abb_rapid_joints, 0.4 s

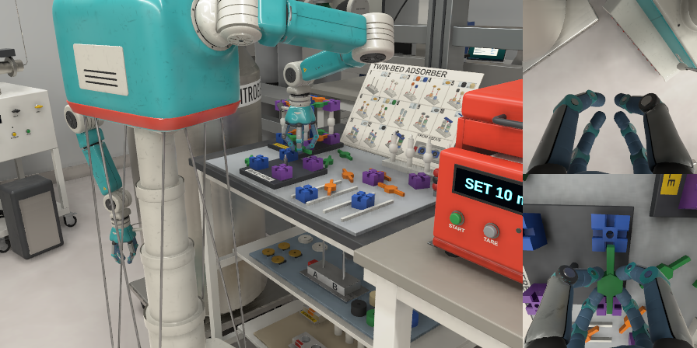R joints 68 47 -89 110 -109 70 -42, 378 -176 935, 0 1 -100, 52 -85 0, 25, tips 0 -19 122, 19 0 122, 0 19 122, -19 0 122. L joints 6 30 -89 50 -163 21 -15, 82 341 532, 0 0 -100, 0 -100 0, 20, tips 0 17 123, 17 0 123, 0 -17 123, -17 0 123. Torso joints 590. Base. Camera -755 -1005 1361, 71 62 -34, 64 -76 -4
T_ROB_R: MoveAbsJ [67.5,47.3,-88.7,110.2,-109.0,69.9,-41.6], vmax, fine, tool0;
T_ROB_R: g_MoveTo 24.7;
T_ROB_R: Set_thumb [0.0,-18.8,121.8];
T_ROB_R: Set_index [18.9,0.0,121.9];
T_ROB_R: Set_middle [0.0,19.2,121.6];
T_ROB_R: Set_ring [-18.9,0.0,121.6];
T_ROB_L: MoveAbsJ [5.8,30.1,-89.0,50.3,-163.0,21.0,-15.1], vmax, fine, tool0;
T_ROB_L: g_MoveTo 19.9;
T_ROB_L: Set_thumb [0.0,16.8,123.1];
T_ROB_L: Set_index [16.8,0.0,123.2];
T_ROB_L: Set_middle [0.0,-16.5,123.2];
T_ROB_L: Set_ring [-16.8,0.0,123.2];
Set_torso [589.8];
Set_base [0.0,0.0,0.0];

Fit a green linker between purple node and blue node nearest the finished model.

T_ROB_R: MoveAbsJ [66.5,46.7,-89.2,108.8,-109.5,68.9,-42.8], vmax, fine, tool0;
T_ROB_R: g_MoveTo 9.9;
T_ROB_R: Set_thumb [0.0,0.2,110.9];
T_ROB_R: Set_index [-8.1,0.0,104.9];
T_ROB_R: Set_middle [0.0,-7.8,105.5];
T_ROB_R: Set_ring [8.2,0.0,105.5];
T_ROB_L: Set_thumb [0.0,16.9,123.1];
T_ROB_L: Set_index [17.1,0.0,123.3];
T_ROB_L: Set_middle [0.0,-16.4,123.5];
T_ROB_L: Set_ring [-17.1,0.0,123.3];
Set_base [-0.1,0.0,0.0];
